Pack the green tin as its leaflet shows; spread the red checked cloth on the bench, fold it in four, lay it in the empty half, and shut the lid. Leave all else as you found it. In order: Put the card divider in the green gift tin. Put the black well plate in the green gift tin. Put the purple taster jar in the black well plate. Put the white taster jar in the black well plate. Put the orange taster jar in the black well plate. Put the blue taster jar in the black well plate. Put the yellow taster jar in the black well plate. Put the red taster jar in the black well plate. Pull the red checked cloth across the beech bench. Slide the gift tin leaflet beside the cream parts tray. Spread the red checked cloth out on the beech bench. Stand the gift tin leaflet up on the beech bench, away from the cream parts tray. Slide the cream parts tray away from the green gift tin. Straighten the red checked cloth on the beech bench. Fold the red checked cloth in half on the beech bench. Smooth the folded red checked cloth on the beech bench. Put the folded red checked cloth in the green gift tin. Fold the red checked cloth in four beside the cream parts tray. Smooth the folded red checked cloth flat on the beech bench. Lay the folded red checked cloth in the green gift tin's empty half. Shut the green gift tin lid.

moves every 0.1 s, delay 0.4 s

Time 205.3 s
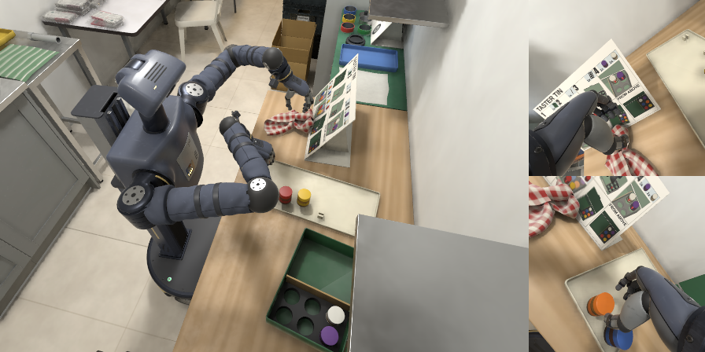C554 R497725433500600493600500508032t515514624i515579625m506543575r490540566l479539560e497666359 L531698480500600500401500516040t515481624i521426625m504425625r488425622l472423609e466683545

R499519500e502526502
R500512500e502520499
Re500507501
hold
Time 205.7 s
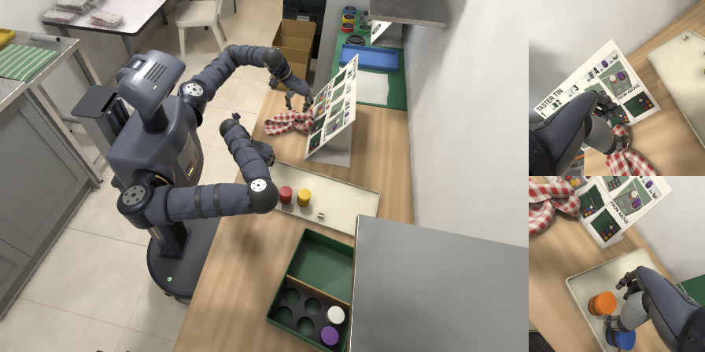C554 R497728433500600493600500508036t515512624i515582625m506543575r490540566l479539560e497668359 L531698480500600500401500516040t515481624i521426625m504425625r488425622l472423609e466683545

hold
R500499500
hold
Rt500506500i500495500
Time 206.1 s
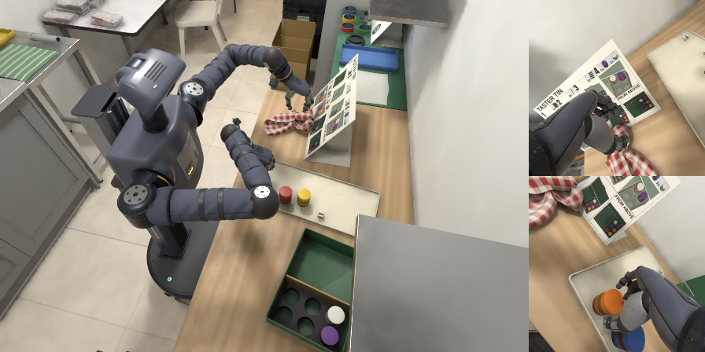C554 R497734433500600493600500508038t515510624i515583625m506543575r490540566l479539560e498675359 L531698480500600500401500516040t515481624i521426625m504425625r488425622l472423609e466683545

hold
Rt500506500i500495500
Rt500504500i500495500
Ri500495500
Rt500499500i500499500
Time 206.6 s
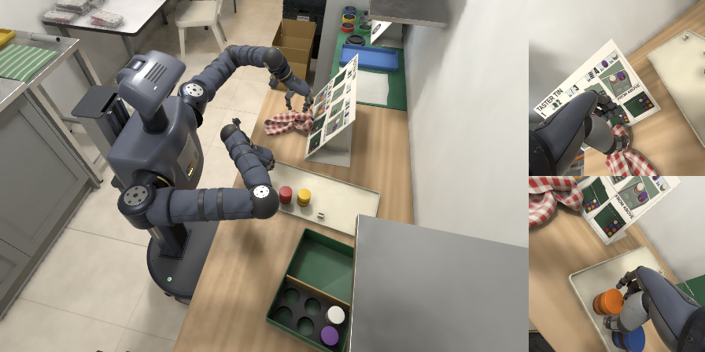C554 R497734433500600493600500508036t515511624i515582625m506543575r490540566l479539560e498675359 L531698480500600500401500516040t515481624i521426625m504425625r488425622l472423609e466684545

Rt501504500i501495500m500500499r500500499l500500499
Rt501509499i501491499m500500497r500500497l500500497
Rt501512498i501489498
Rm500500497r500500497l501500497
Rt500513498i501487498m500500497r500500497l501501497
Rm500500497r500500497
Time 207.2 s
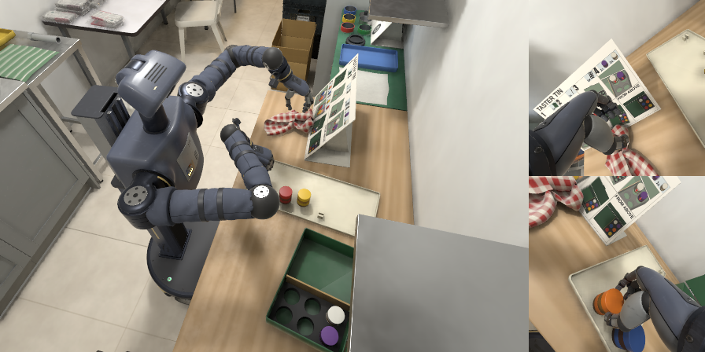C554 R497734433500600493600500508029t515516624i515577626m506543574r490540566l479539560e498675359 L531698480500600500401500516040t515481624i521426625m504425625r488425622l472423609e466684545

Rm500500497r500500497l500500498
Rm500500497r500500497l500500498
hold
Rt501512498m500500497r500501498l500501498
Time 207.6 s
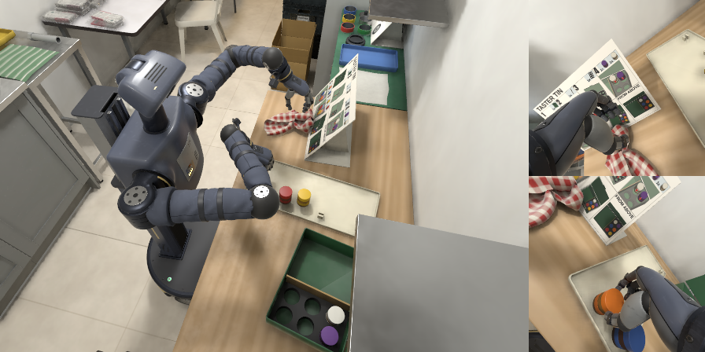C554 R497734433500600493600500508027t515518624i515575625m506543570r490540562l479539556e498675359 L531698480500600500401500516040t515481624i521426625m504425625r488425622l472423609e466684545

R500495500
R500487500
R500475500i502488498m500501498r499501499l500501499
R500463500e497471498
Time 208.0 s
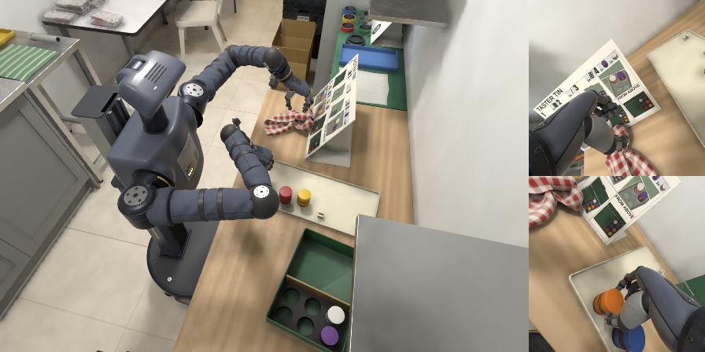C554 R497734433500600493600500508027t515517624i515575625m506543567r490540558l479540553e498675359 L531698480500600500401500516040t515481624i521426625m504425625r488425622l472423609e466684545

R500462499e494457497
R499469500m500501499r500501499e492458499
R499481500e493472500
R500491500
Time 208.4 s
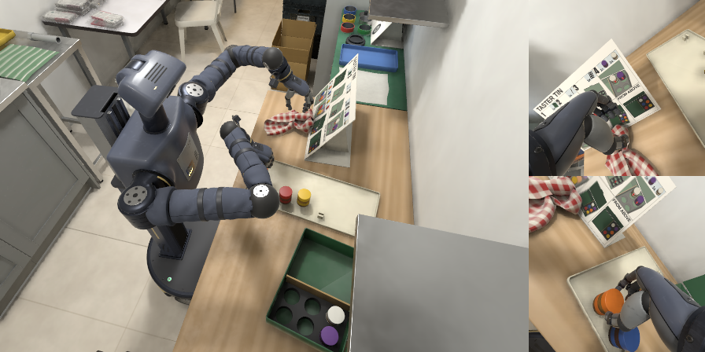C554 R497728433500600493600500508027t515517624i515575626m506544564r490541557l479541551e497672358 L531698480500600500401500516040t515481624i521426625m504425625r488425622l472423609e466684545

hold
hold
hold
R501500489
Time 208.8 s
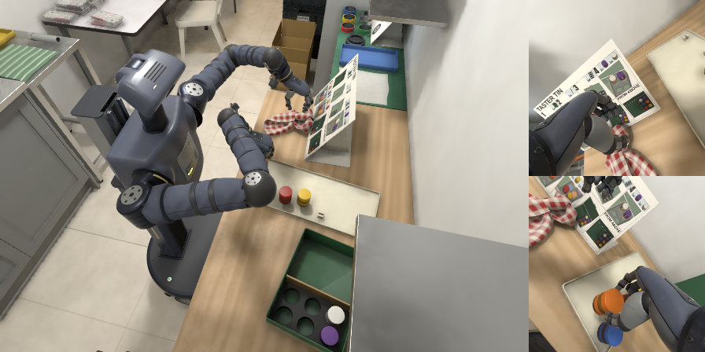C554 R497715433501600493600500508028t515518624i515575626m506545562r490542556l478542551e495657358 L531698480500600500401500516040t515481624i521426625m504425625r488425622l472423609e466683545

R503500477
R506498463
R507497453
R509495448e486498443
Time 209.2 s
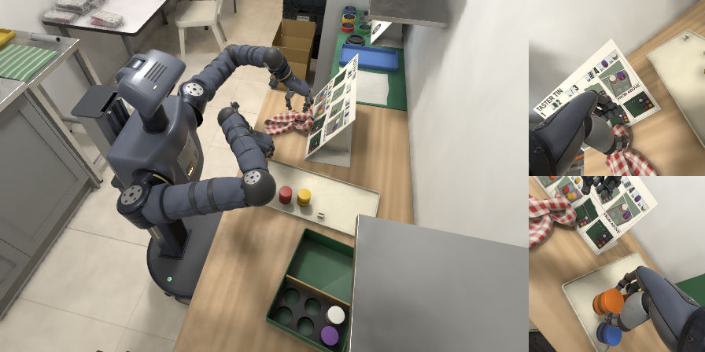C554 R497715433500600493600500508028t515518624i515575626m506545562r490542556l478542551e495656358 L531698480500600500401500516040t515481624i521426625m504425625r488425622l472423609e466683545

R510494448
R511493449
R512493449t502512499r500501500
R512493448
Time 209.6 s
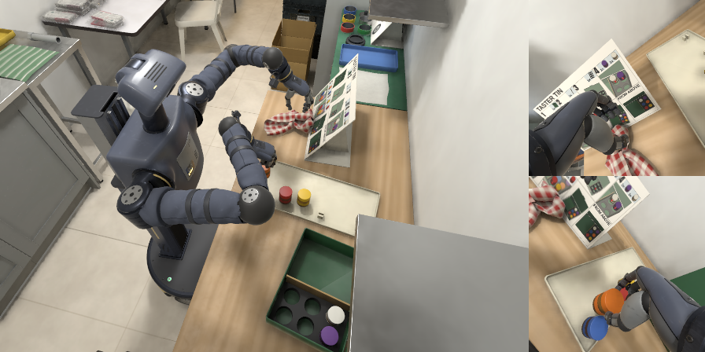C554 R499714419501600493600500508028t515518624i515575626m506545562r490542556l478542551e493657342 L531698480500600500401500516040t515481624i521426625m504425625r488425622l472423609e466683545

R512493449
R512494449e461507454
R513496449e458508457
R513497448e457511462
